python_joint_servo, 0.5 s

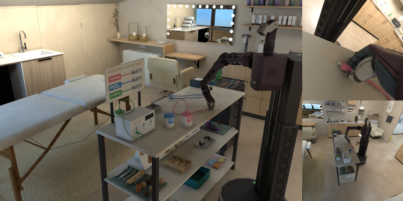R joints 75 69 -124 87 -48 56 53, 308 -327 873, 0 0 -100, -44 90 0, 8, tips 12 26 104, 21 48 105, 5 47 105, -8 34 51, -18 33 45. Torso joints 786. Base. Camera 806 1717 1713, -1 -94 -35, -100 1 0
arm.servo_j([1.313, 1.211, -2.173, 1.521, -0.836, 0.975, 0.932])
arm.gripper.move(0.008)
arm.move_thumb(0.012, 0.026, 0.104)
arm.move_index(0.021, 0.048, 0.105)
arm.move_middle(0.005, 0.047, 0.105)
arm.move_ring(-0.008, 0.034, 0.051)
arm.move_little(-0.018, 0.033, 0.045)
torso.move(0.786)
base.move(0.000, 0.000, 0.000)

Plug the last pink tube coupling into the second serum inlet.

arm.servo_j([1.480, 1.339, -2.151, 1.680, -0.942, 1.100, 1.089])
arm.gripper.move(0.000)
arm.move_thumb(0.014, 0.041, 0.100)
arm.move_index(0.019, 0.040, 0.103)
arm.move_middle(0.004, 0.041, 0.102)
arm.move_ring(-0.008, 0.035, 0.048)
arm.move_little(-0.018, 0.034, 0.043)
